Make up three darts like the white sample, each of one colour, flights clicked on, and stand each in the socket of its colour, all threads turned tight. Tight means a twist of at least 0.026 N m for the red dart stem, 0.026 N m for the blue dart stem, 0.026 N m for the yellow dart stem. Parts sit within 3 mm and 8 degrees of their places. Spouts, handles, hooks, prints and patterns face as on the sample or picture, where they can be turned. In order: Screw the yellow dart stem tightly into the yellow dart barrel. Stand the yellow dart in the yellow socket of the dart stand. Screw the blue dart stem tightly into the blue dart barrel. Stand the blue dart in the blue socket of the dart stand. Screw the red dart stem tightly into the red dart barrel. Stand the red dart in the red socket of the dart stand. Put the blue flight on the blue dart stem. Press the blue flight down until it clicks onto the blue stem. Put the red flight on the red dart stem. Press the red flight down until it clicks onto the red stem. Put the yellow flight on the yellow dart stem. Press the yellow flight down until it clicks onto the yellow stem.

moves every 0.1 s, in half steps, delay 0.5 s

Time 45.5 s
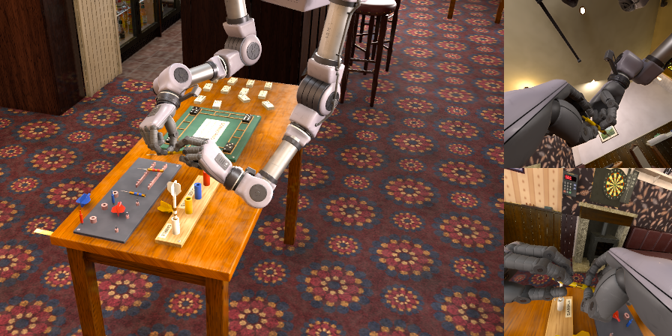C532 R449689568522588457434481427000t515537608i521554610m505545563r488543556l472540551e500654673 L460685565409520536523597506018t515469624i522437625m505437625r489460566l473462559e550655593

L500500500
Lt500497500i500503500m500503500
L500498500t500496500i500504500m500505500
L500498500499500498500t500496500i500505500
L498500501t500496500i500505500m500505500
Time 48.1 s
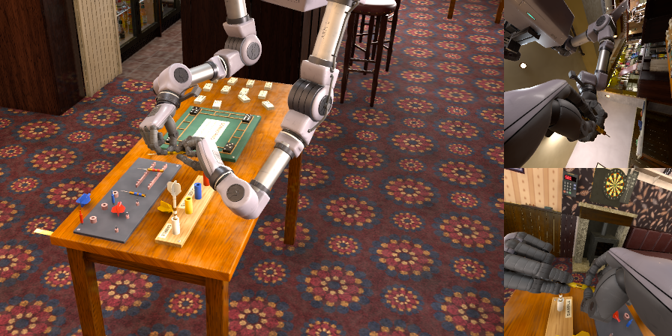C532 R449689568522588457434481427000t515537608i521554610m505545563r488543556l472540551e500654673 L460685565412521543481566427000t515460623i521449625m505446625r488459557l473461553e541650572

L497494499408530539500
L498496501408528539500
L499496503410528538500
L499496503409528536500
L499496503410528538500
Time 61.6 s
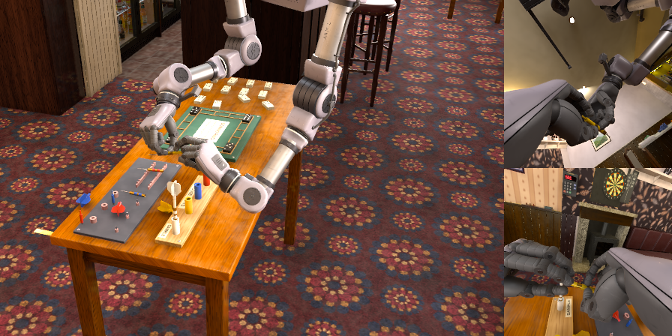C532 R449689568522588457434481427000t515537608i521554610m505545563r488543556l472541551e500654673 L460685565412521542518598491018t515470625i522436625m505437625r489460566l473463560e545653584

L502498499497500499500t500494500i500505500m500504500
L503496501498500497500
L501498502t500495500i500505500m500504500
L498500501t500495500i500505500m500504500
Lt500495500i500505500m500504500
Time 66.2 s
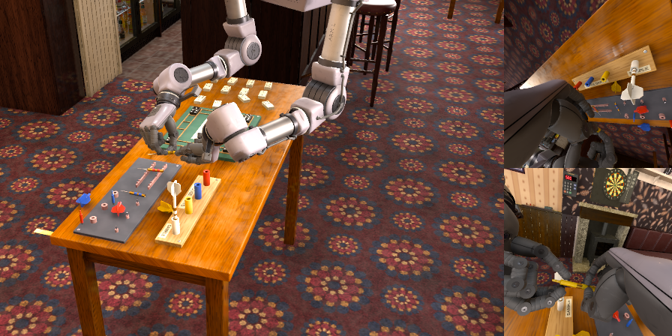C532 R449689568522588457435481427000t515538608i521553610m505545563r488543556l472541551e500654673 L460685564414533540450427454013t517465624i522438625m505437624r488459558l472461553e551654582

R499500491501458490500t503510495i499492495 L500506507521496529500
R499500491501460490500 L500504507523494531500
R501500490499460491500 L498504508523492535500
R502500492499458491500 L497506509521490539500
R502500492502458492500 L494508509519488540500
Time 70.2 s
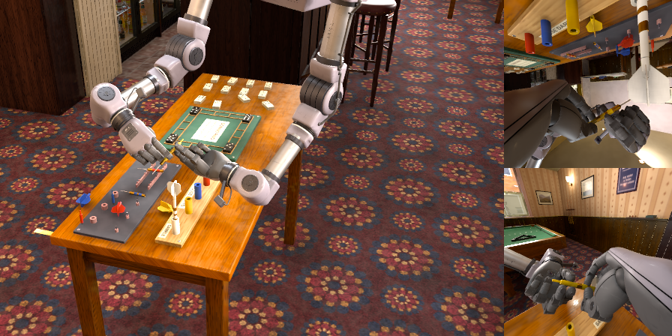C532 R451689564564577507529485405000t515538608i521553610m505546562r488544555l472541551e458647645 L457684569423437512533445423005t515465625i521445626m505444626r489460566l473462559e551655592

Lr500500497l500500498
Lr500499497l500499498
L502498499497502495500t503481493i499509497m500509496l500499498
L501496497488508486500i499510496r500499498l500499498
L501496494478516478500m500509495r500499498l500499498
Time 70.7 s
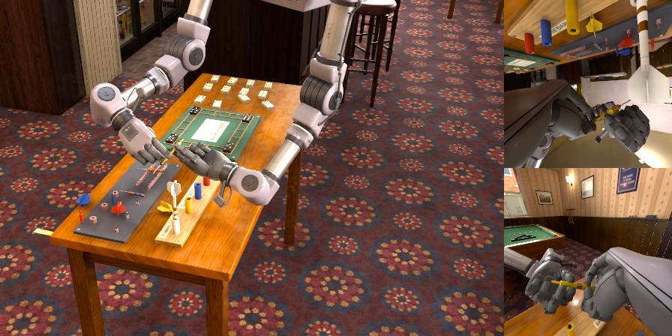C532 R452689564564577507529485405000t515537608i521553610m505546562r488544555l472541551e458647645 L457684569423437512533445423003t515462625i521444626m505444626r489460562l473462556e551655592

L501494494472522473500
L500492493470524469500
L500490493471526467500t503481493r500498499l500499499
L498490494470526465500
L497490495468526466500
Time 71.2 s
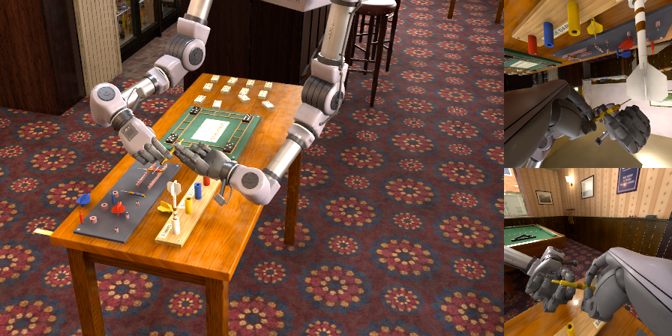C532 R452689564564577507529485405000t515537608i521553610m505546562r488544555l472541551e458647645 L457684569420442516529441425003t515461625i521444626m505444626r488459558l473461553e552655592

L498492497468526466500
Rt504510494i499491494m500499501r500499501 L496492498469524468500
L496492498471522471500
L496492498476520475500
L496496498483514482500
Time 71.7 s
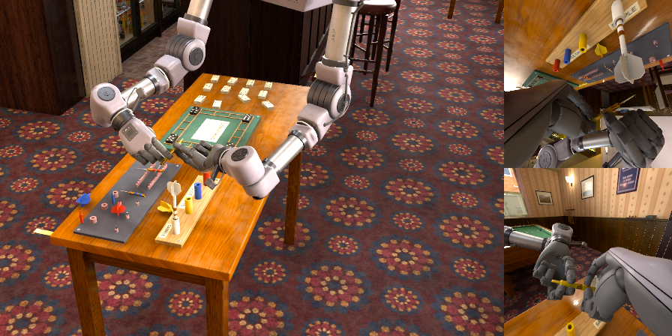C532 R452689564564577507529485405000t515537608i521553610m505546562r488544555l472541551e458647645 L457683569415474545493419441002t515461625i521444626m505444625r488457556l472460551e555655585

hold
Rt504512493 L499502503505498504500
Rt505514492i499489493 L502506503519488518500
Rt505516491i499487491 L504506502520486520500
Rt505518489i499485489 L501504502509492511500
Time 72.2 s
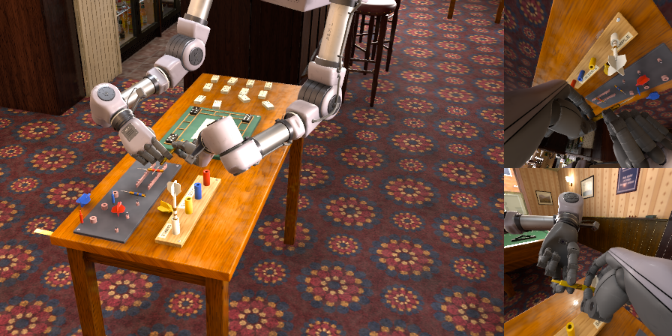C532 R451689564564577507529485405000t515536608i521553610m505545563r488543556l472541551e458647645 L457683569424512564460414469002t515460625i521443626m505443626r488457555l472460551e547653580

Rt506520488i499484488 L498502501
Rt505518489i499485489
Rt506520488i499484488
Rt503510495i499491495
Rt500499500i500499500
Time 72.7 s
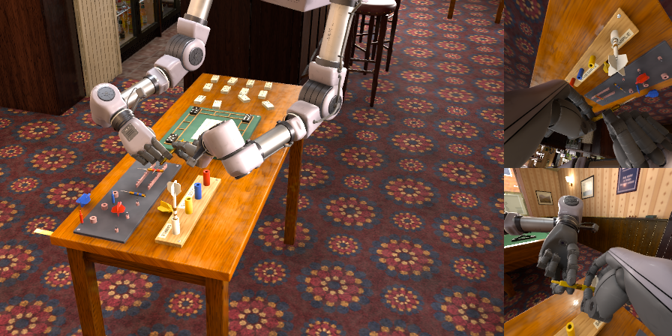C532 R452689564564577507529485405000t515537608i521553610m505545563r488543556l472541551e457647645 L457683569421504562466414463002t515460625i521443626m505443626r488457555l472460551e549654580

Ri500501500
Rt500499500
Rt501500500i500502500
Rt501499499i500502500
Rt501495500i501505500
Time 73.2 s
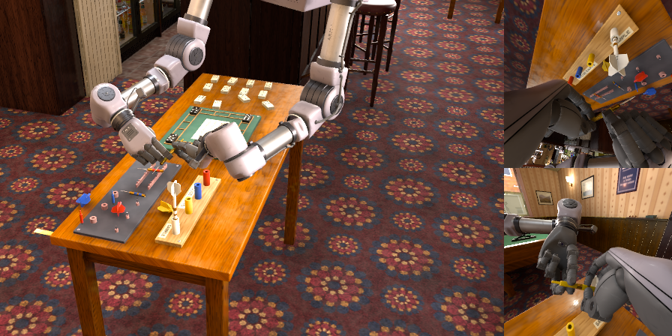C532 R452689564564577507529485405000t515537608i521553610m505545563r488543556l472541551e458647645 L457683569421502561468413462003t515460625i521443626m505443626r488457555l472460551e550654581

Rt501491500i501509500m500499505r500498505l500498504
Rt501492500m500500506r500499505l501497505
Rt500497500m500500506r500499505l501498506 Li499512496
Rt500501500m500500506r500499505l500499504
Rt500503500m500499505r500499505l500500503
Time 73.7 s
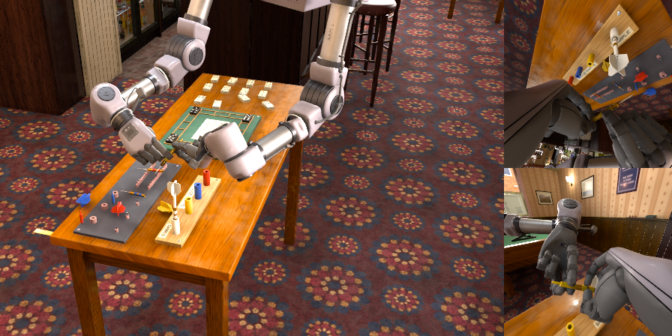C532 R452689564564577507529485405000t515534609i522555610m505545563r488543556l472541551e458647645 L457683569421502561468413462002t515460625i521443626m505443625r488457555l472460551e550654581

Rr500499504l500500502 L502502499
Rm500500502 L504504499
L510510501
L516518502t501483493i499513495m500509496
L521526503503498501500
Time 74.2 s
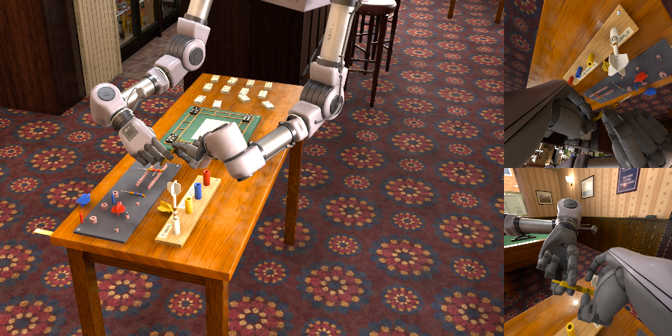C532 R452689564564577507529485405012t516527609i522564610m505544570r489541562l473538557e458647645 L457683569421502561468413462002t516461625i521443626m505444625r488457555l472460551e550654581

L524530503508494497500
L522528505516488495500
L515524505525480491500
L511520505533476485500
L505514504538472482500
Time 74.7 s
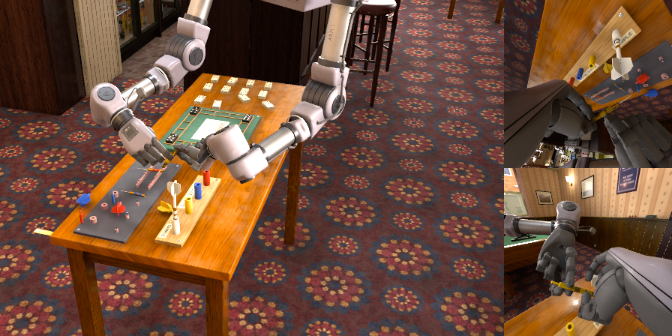C532 R452689564564577507529485405010t516529609i522564610m505544574r489540566l473538559e458647645 L459685569421502561468413462002t516461625i521443626m505444625r488457555l472460551e551654581

L502510503539472484500
L502510503541472483500
L503510505541474483500
L502508503541474483500
L501508504543474481500
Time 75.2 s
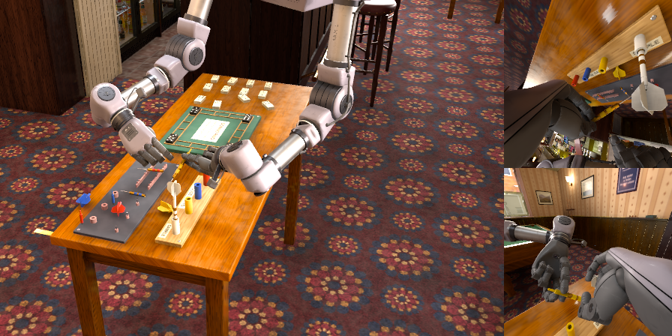C532 R452689564564577507529485405010t516529609i522564610m505544574r489540566l473538559e458647645 L463692570413498550469424443002t515461625i521444626m505444625r488457555l472460551e556655583

L501508504543476481500
L501508504542478484500
L501506502539480484500
L501506502533484485500
L501504502522488490500
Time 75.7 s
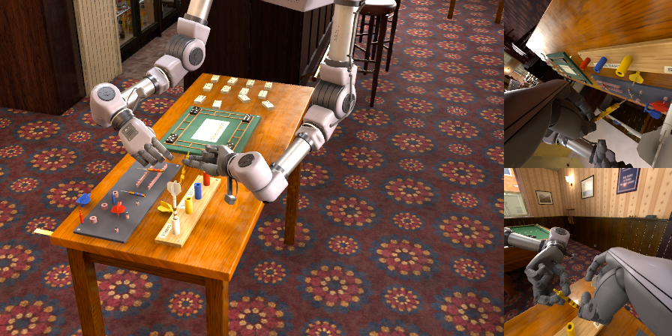C532 R451689564564577507529485405010t516529609i522564610m505544574r489540566l473538559e458647645 L464695569403499525477458412002t515461625i521444626m505444625r488457555l472460551e559655586

L500502500514492496500
L500500500
hold
hold
L500502500497500499500
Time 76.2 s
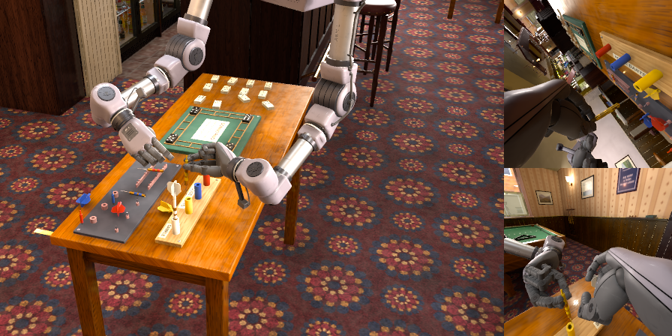C532 R452689564564577507529485405010t516529609i522564610m505544574r489540566l473538559e458647645 L464697569401509508492496400002t515461625i521444626m505444625r488457555l472460551e560655590

L501504502493500497500
L501506502492500498500
L501506502493500497500
L501510502
L501514502
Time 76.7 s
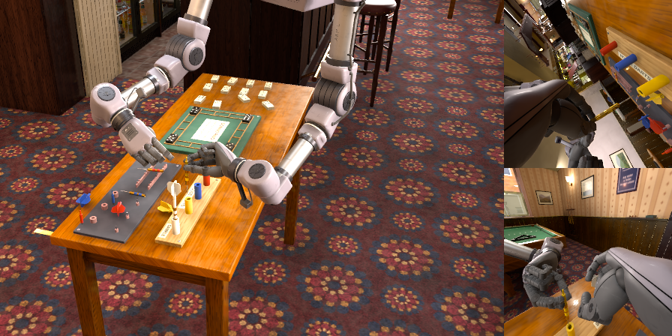C532 R452689564564577507529485405010t516529609i522564610m505544574r489540566l473538559e458647645 L464697569401511505496502400002t515461625i521444626m505444625r488457555l472460551e560656591

L500522500m500508497
L500530500
L500534500
L500532500
L500526500
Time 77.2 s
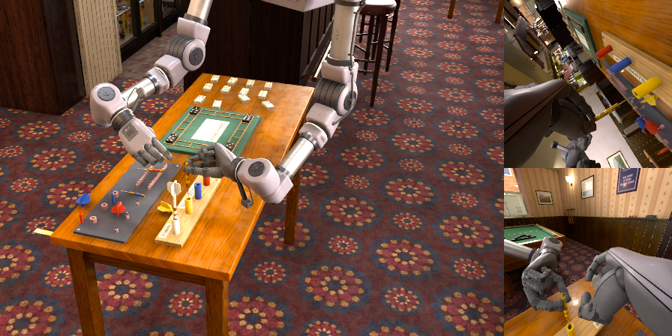C532 R452689564564577507529485405010t516529609i522564610m505544574r489540566l473538559e458647645 L464700570401513504496497400002t515461625i521444626m505444625r488457555l472460551e560656592

L500520500
L500516500
L500514500
L499510498
L499508498
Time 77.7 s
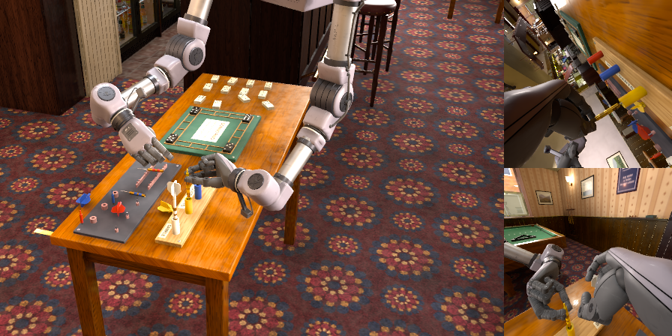C532 R451689564564577507529485405010t516529609i522564610m505544574r489540566l473538559e458647645 L464707570401513504496497400002t515461625i521444626m505444626r488457555l472460551e557655589

hold
hold
L501500502
hold
Lt502486495i499509496m500506497
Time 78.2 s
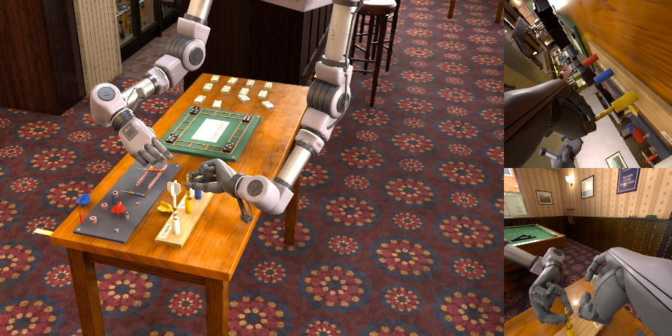C532 R452689564564577507529485405010t516529609i522564610m505544574r489540566l473538559e458647645 L464711570401513504496497400002t515461625i521444626m505444626r488457555l472460551e555655587

Lt501495499i500503499m500502499
Lt500501500i500499500m500499500
hold
Li500499500m500499500
Lt500500499i500499500m500499500
Lt500503500i500497500m500497500
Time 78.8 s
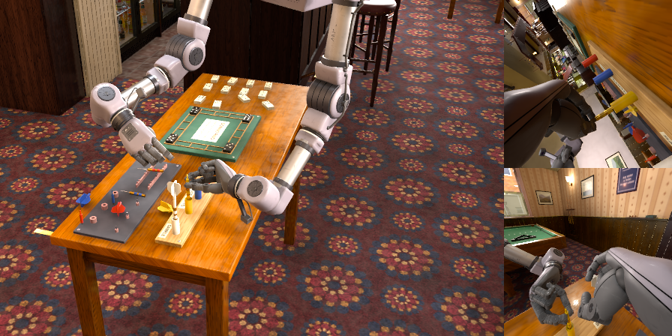C532 R452689564564577507529485405010t516529609i522564610m505544574r489540566l473538559e458647645 L464711570401513504496497400002t515462625i521444626m505444626r488457555l472460551e555655587

Lt500505500i500496500m500495500r500501503l500501502
Lt500504500m500497500r500501505l501502505
Lt500501500i500499500r500501505l501502506
Lr500501505l500502505
Lr500501505l500501504
Lr500501504
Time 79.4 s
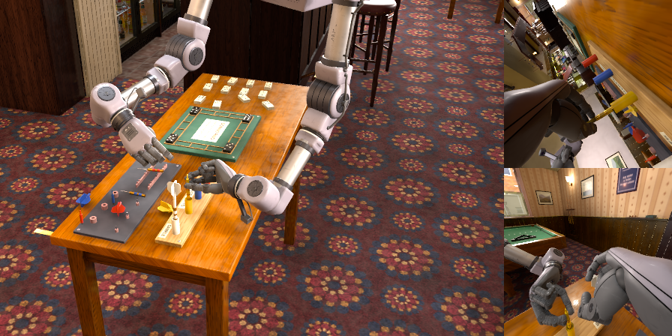C532 R452689564564577507529485405010t516529609i522564610m505544574r489540566l473538559e458647645 L464711570401513504496497400009t515465625i521441626m505441626r488457556l472460551e555655587

Lr500501503l500500502
Lr500501502
R498502501501502502500t500501500i500498500 Lt500501500
R493508507501506504500t500502499i500498499 L504498499t500504500i500496500m500496500
R487518516503512508500t500507497i499493497m500500498r500500498l500500499 L512494500
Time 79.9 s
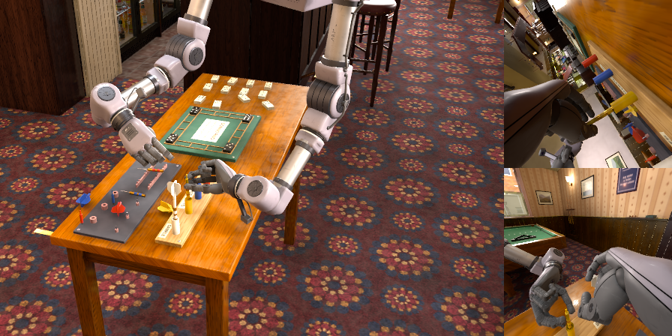C532 R452689564564577507529485405010t516529609i522564610m505544574r489540566l473538559e458647645 L464711570401513504496497400013t515467625i522439626m505439626r489459564l473463558e555655587

R475534528505520516500t499500500i500499500m500500501r500500501l500500501 L522482500
R466546539507528522500t500503499i500496499m500500499r500500499l500500499 L526470500
R460554548509534525500t500498502i500503502m500500501r500500501l500500501 L529460497503496498500
R455558551510538527500t500499501 L527452494508490495500i500500499
R455560551511538528500i500503501 L527456487517482489500
R456560550510536529500 L531464482523474485500
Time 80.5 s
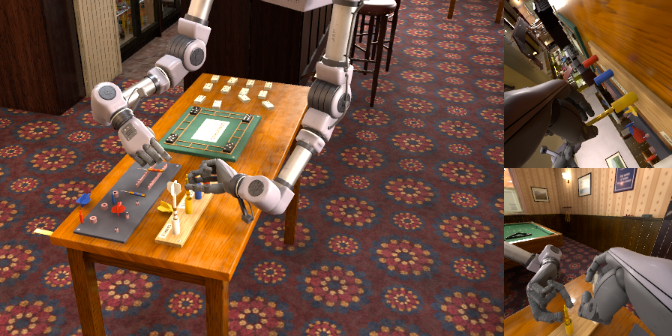C532 R450691565561579505525487404006t516531608i522561609m505544574r489540566l473538559e458648648 L465711570401513504496497400019t515470625i522436626m505436626r489460566l473463559e556655587

R455560549510538529500 L533470478528468481500
R456560550509538528500 L535476477532464479500
R459562546510536527500 L536478474533464478500
R463560539508530523500 L534478475533464478500
R474558526507522517500 L533478474532464479500
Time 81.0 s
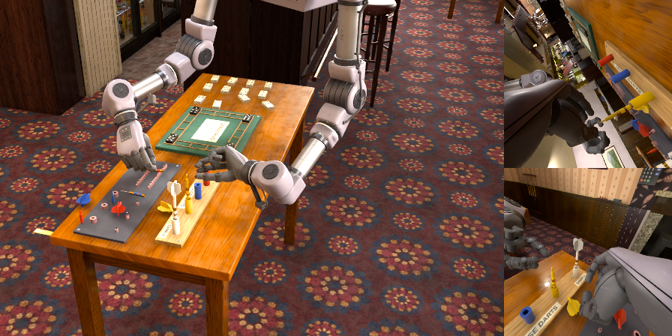C532 R438705577542591496496498400006t516532608i522562610m505544574r489540566l473538560e464653665 L472701568402518498503503400021t515471625i522435625m505435626r489460566l473463559e568655594

R487552516505514511500 L533478474531464477500
R494540506 L532476472531464477500
R498526501 L533476471531464477500
R499512498 L532478472532464479500
L532478472533462478500
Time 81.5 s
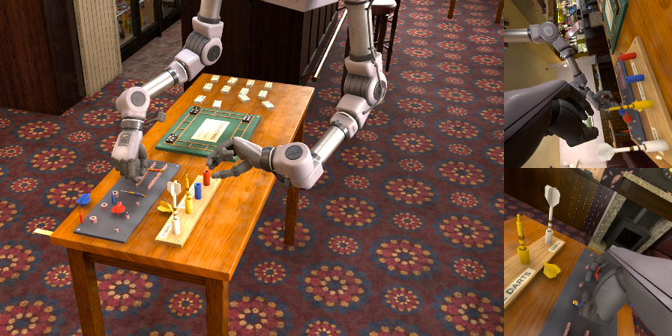C532 R426722589518598495464501407007t515531609i522562610m505544574r489540566l473538560e469655677 L482695561412542477536527411021t515471625i522435625m505435626r489460566l473463559e583653601

L532480472531464477500
L532478472531464477500
L529478471530466480500
L526480474528470481500
L518486481522478486500
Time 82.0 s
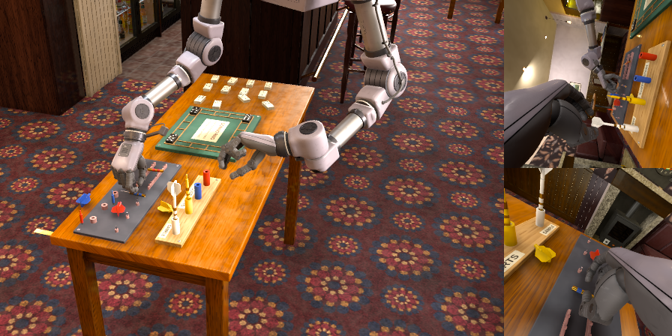C532 R424731592513599496458502409007t515531609i522562610m505544574r489540566l473538560e470655676 L492689553434567467570538439021t515471625i522435625m505435626r489460566l473463559e597648602

L513492487515484490500
hold
L503498501
hold
L500500500
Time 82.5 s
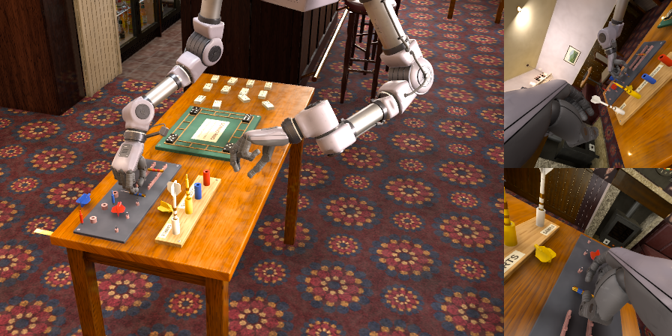C532 R424731591513599496458502409007t515531609i522562610m505544574r489540566l473538560e470655676 L500685546457585470589535472021t515471625i522435625m505435626r489460566l473463559e609641590

hold
R500506500
R500514500
R500524500
R500528500
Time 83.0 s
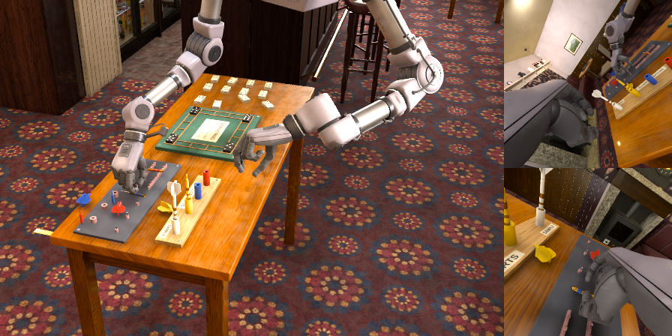C532 R424731591513599496458502409007t515531609i522562610m505544574r489540566l473538560e470655676 L503684544466590475594531484021t515471625i522435625m505435626r489460566l473463559e612639585

R500524500
R501516502
hold
hold
hold
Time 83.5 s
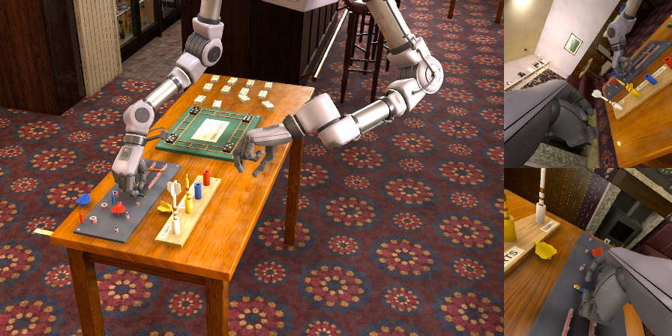C532 R424735591513599496458502409007t515531609i522562610m505544574r489540566l473538560e469655675 L503684544465590475594531484021t515471625i522435625m505435626r489460566l473463559e612639585

Rt500504500i500497500
Rt500506500i500495500
hold
Ri500495500
Rt500502500i500495500
Rt500499499i500498499
Rt501502498i500497498m500500498r500500498l500500498
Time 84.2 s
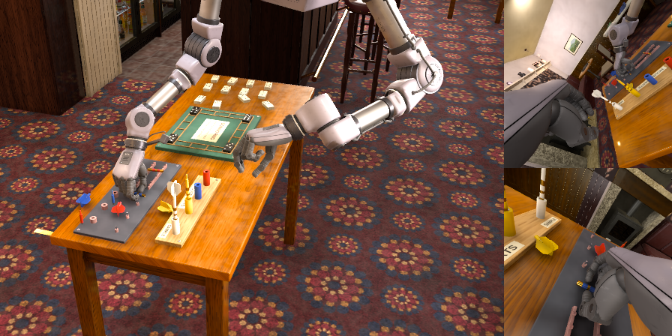C532 R424737591513599496458502409006t516532608i522561610m505544574r489540566l473538560e469655673 L503684544465590475594531484021t515471625i522435625m505435626r489460566l473463559e612639585

Rt501505496i500496496m500500497r500500497
Rt501505497m500500497l500500497
Rt501506498i500495498m500500497r500500497
Rm500500497r500500497l500500498
Rm500500497l500500498
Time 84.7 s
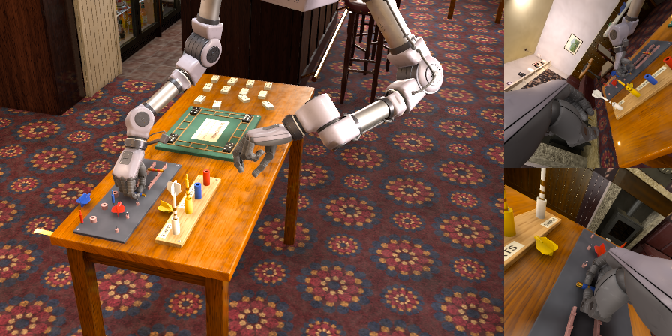C532 R424737591513599496458502409000t515536609i522555610m505544574r489540566l473538560e469655673 L503684544465590475594531484021t515471625i522435625m505435626r489460566l473463559e612639585

Rt501506498i499494497m500500497r500500497l500500498
Rt501503499i500497498m500500497l500500498
R500496500
R500488500r500502499l500501499
R500478500
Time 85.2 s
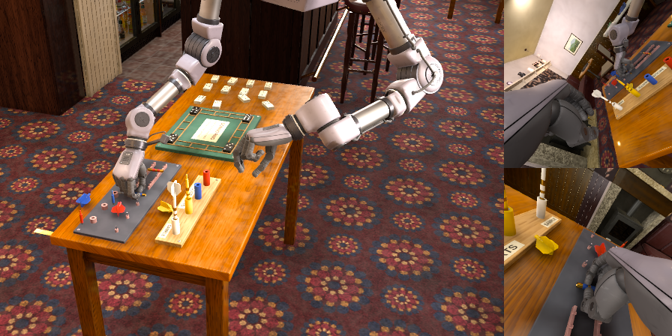C532 R424737591513599496458502409000t515537607i522555609m505544570r489540562l473538556e469655673 L503684544465590475594531484021t515471625i522435625m505435626r489460566l473463559e612639585

R501464502498498501500
R503446508498494504500m500500501r500500501
R508428519497486507500
R512416533496478512500
R516410542492470517500
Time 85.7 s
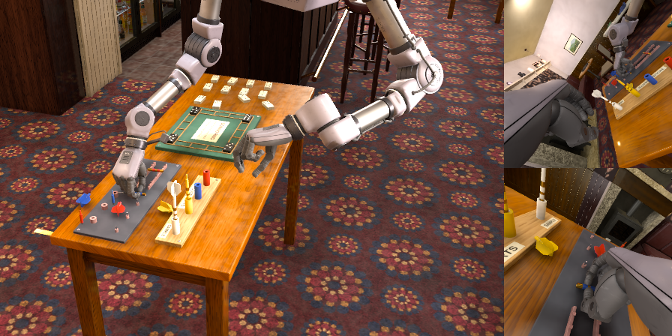C532 R424736591513599496458502409000t515537608i522555609m505544566r488540559l473538554e469655674 L503684544465590475594531484021t515471625i522435625m505435626r489460566l473463559e612639585

R517406548488466522500
R520406552486464526500
R521406553482464531500
R521410551478468531500
R520416549477472530500
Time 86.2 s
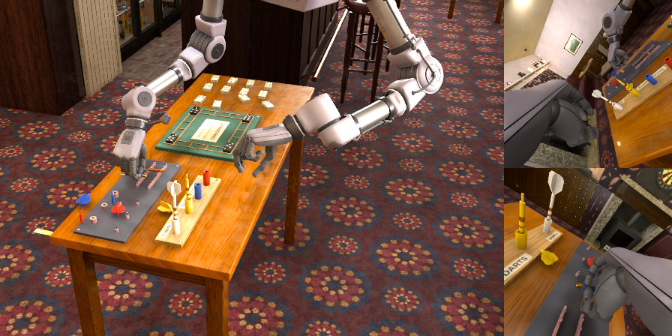C532 R425720595507600495467497405000t515537608i522555609m505544567r488542559l473539553e472654685 L503684544465590475594531484021t515471625i522435625m505435626r489460566l473463559e612639585

R515430541479478526500
R509452528484486520500
R503474515491492511500
hold
R498498501
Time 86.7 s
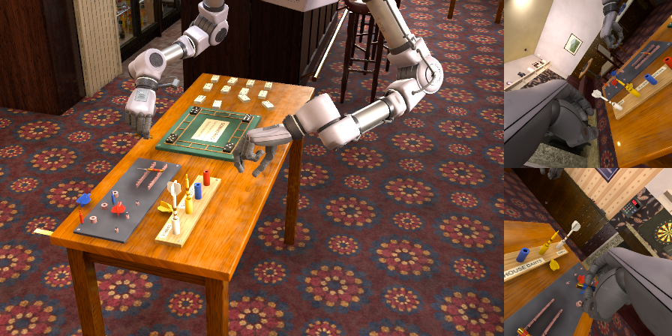C532 R430695608485597479501479402000t515537608i522555609m505544567r488542559l473539553e474647710 L503684544465590475594531484021t515471625i522435625m505435626r489460566l473463559e612639585

R500500500
hold
hold
B500499499
B499495491
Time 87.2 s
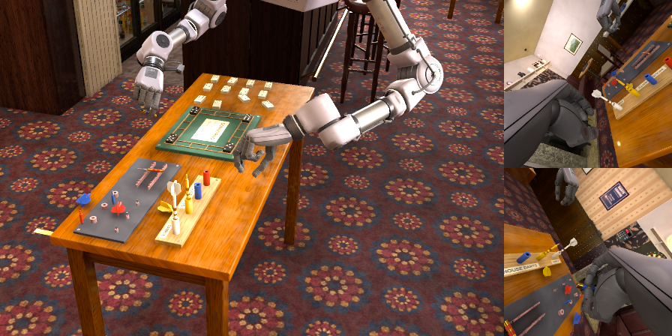C532 R432683614475590466517469406000t515537608i522555609m505544567r488542559l473539553e472639724 L503684544465590475594531484021t515471625i522435625m505435626r489460566l473463559e612639585

B498486476
B497477459
B495469446
B494464437
B493461432
B494463434
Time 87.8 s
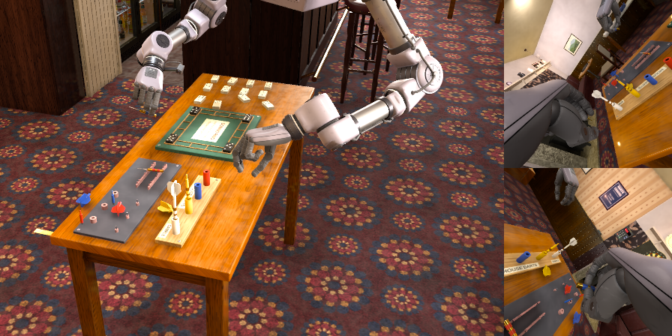C532 R431683615474590466516469406000t515537608i522555609m505544567r488542559l473539553e472639725 L502684544465590475593531483021t515471625i522435625m505435626r489460566l473463559e611639585

B495468442
B496474453
B497482468
B498491484
hold
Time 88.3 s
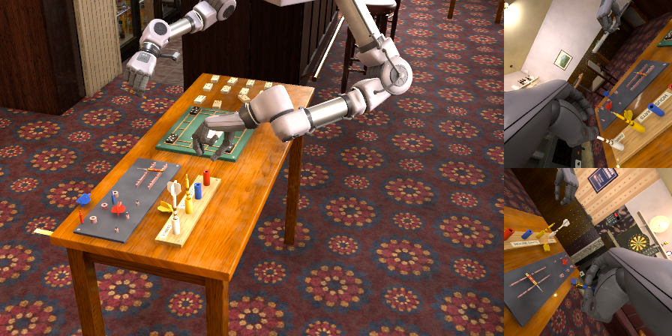C532 R419683650468591472496469405000t515537608i522555609m505544567r488542559l473539553e481639749 L473684566461590482588531464021t515471625i522435625m505435626r489460566l473463559e589639584

hold
hold
hold
hold
hold
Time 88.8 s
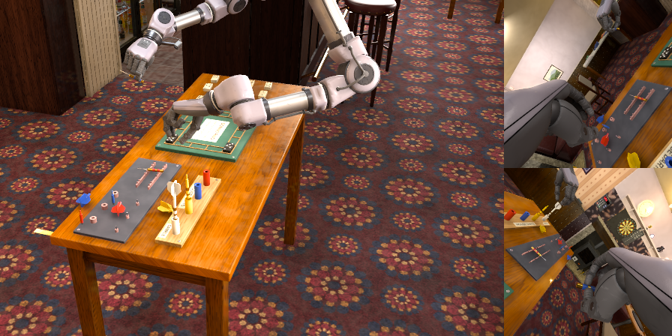C532 R414683678464590477482469407000t515537608i522555609m505544567r488542559l473539553e491639765 L455684587459590489582531451021t515471625i522435625m505435626r489460566l473463559e572639586

L487508499502496499500
L473516499504492495500
L450528497506486491500
L433538493509482489500
L421546492513478487500
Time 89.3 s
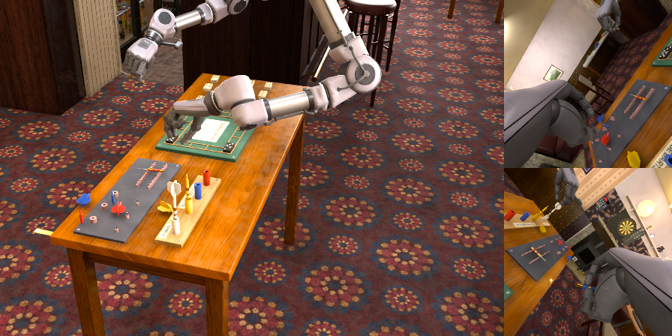C532 R415683677464590477482469407000t515537608i522555609m505544567r488542559l473539553e491639764 L456684586459590488582531451021t515471625i522435625m505435626r489460566l473463559e572639585

L415550491512476485500
L414550492512474485500
L414550492512474485500
L416550493512476485500
L418550492512476485500
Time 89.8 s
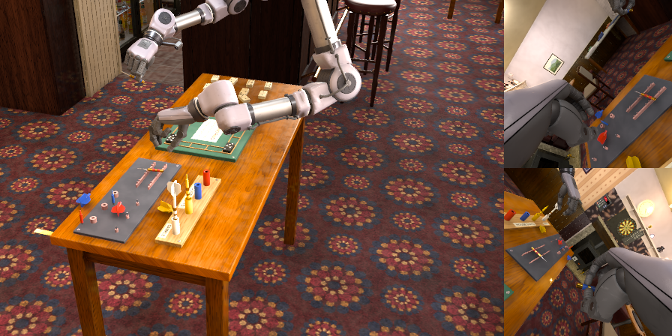C532 R415683677464590477482469407000t515537608i522555609m505544567r488542559l473539553e491639765 L444691585466594490589528463021t515471625i522435625m505435626r489460566l473463559e561646591

L422552491511476488500
L431552493509480489500
L452550496506486491500
L472548497504492495500
L492536498
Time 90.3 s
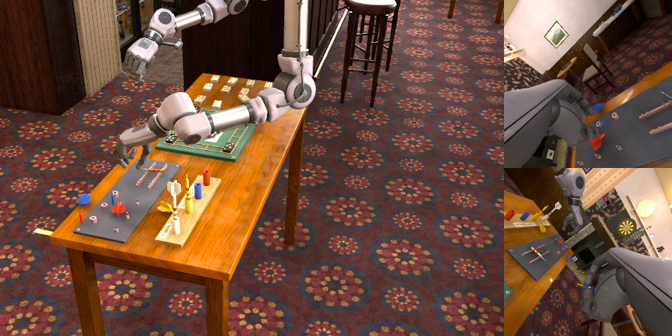C532 R415683677464590477482469407000t515537608i522555609m505544567r488542559l473539553e491639765 L424704583481598494597518485021t515471625i522435625m505435626r489460566l473463559e533654598

L499524498498498501500
L500512500
hold
hold
hold
